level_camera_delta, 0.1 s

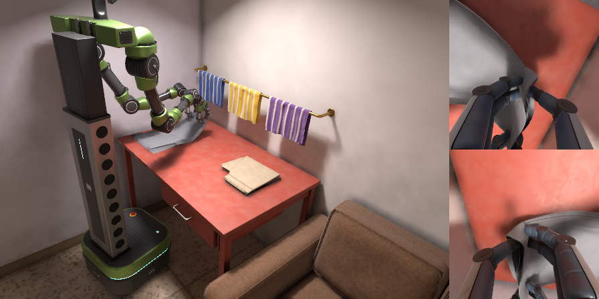R -112 842 1970, 12 99 11, -71 16 -69, 0, tips 0 -5 141, 12 9 144, -12 9 144. L -198 843 2073, 12 99 10, 66 -16 74, 0, tips 0 8 142, 12 -10 145, -12 -9 144. Base. Camera 1747, 2 47 88, 100 -4 0

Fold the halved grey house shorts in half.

R488481490504500494500t500513492i500488494m500487495 L488480490505500495499t500484492i500514494m500513494 B500500500
